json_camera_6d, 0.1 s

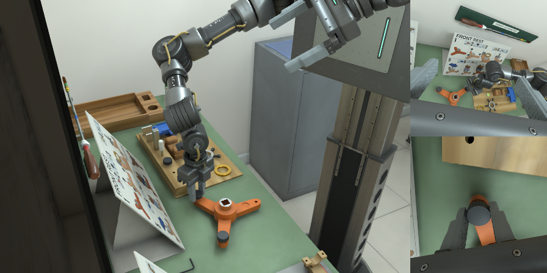R -24 176 1165, 2 84 55, 67 -42 61, 31. L 146 -173 702, -81 42 40, -13 -80 58, 110. Base. Camera 843, -2 -83 -56
{"right": {"position": [-0.024, 0.176, 1.165], "rotation": [-0.742, -0.353, 0.570, 0.670, -0.421, 0.611], "gripper": 0.031}, "left": {"position": [0.146, -0.173, 0.702], "rotation": [-0.571, -0.418, -0.707, -0.131, -0.804, 0.581], "gripper": 0.110}, "base": [0.000, 0.000, 0.000]}

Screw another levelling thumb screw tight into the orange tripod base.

{"right": {"position": [-0.025, 0.176, 1.165], "rotation": [-0.316, -0.516, 0.797, 0.949, -0.188, 0.254], "gripper": 0.020}, "left": {"position": [0.146, -0.173, 0.702], "rotation": [-0.571, -0.418, -0.707, -0.131, -0.803, 0.581], "gripper": 0.110}, "base": [0.000, 0.000, 0.000]}
